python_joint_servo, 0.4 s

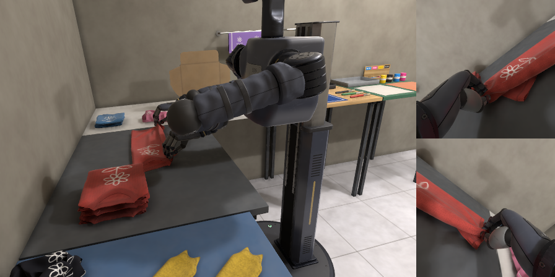R joints -47 50 30 123 -147 21 -156, 429 -437 38, 50 0 -86, 86 1 50, 0, tips 19 48 121, 20 61 127, 4 51 123, -13 50 122, -28 52 109. L joints 77 -2 -118 118 11 -115 123, 416 -62 37, 50 1 -87, -87 -1 -50, 0, tips 15 -44 122, 17 -59 125, 3 -57 125, -13 -52 121, -28 -54 109. Torso joints 637. Base. Camera 484 847 457, -21 -90 -38, -97 25 -5
right.servo_j([-0.816, 0.875, 0.525, 2.154, -2.568, 0.363, -2.718])
right.gripper.move(0.000)
right.move_thumb(0.019, 0.048, 0.121)
right.move_index(0.020, 0.061, 0.127)
right.move_middle(0.004, 0.051, 0.123)
right.move_ring(-0.013, 0.050, 0.122)
right.move_little(-0.028, 0.052, 0.109)
left.servo_j([1.343, -0.030, -2.063, 2.055, 0.189, -2.002, 2.148])
left.gripper.move(0.000)
left.move_thumb(0.015, -0.044, 0.122)
left.move_index(0.017, -0.059, 0.125)
left.move_middle(0.003, -0.057, 0.125)
left.move_ring(-0.013, -0.052, 0.121)
left.move_little(-0.028, -0.054, 0.109)
torso.move(0.637)
base.move(0.000, 0.000, 0.000)

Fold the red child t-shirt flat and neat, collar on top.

right.servo_j([-0.769, 0.909, 0.517, 2.148, -2.559, 0.402, -2.698])
right.move_thumb(0.021, 0.078, 0.101)
right.move_index(0.020, 0.033, 0.114)
right.move_middle(0.005, 0.044, 0.120)
left.servo_j([1.343, 0.011, -2.010, 2.050, 0.171, -1.971, 2.083])
left.move_thumb(0.021, -0.076, 0.102)
left.move_index(0.020, -0.035, 0.114)
left.move_middle(0.005, -0.046, 0.119)
left.move_little(-0.028, -0.055, 0.109)
